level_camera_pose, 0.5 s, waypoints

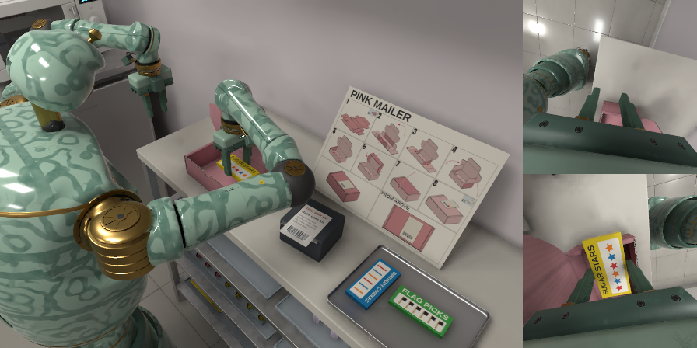R -67 669 828, 0 100 0, -74 0 -68, 57. L -308 602 1006, -1 100 -1, 74 1 68, 36. Base. Camera 775, 0 65 76, 100 0 0
R483667457500600500426500432057 L423651501499600499574501568036 B500500500

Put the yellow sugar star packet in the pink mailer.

R471681470499600501426500432052
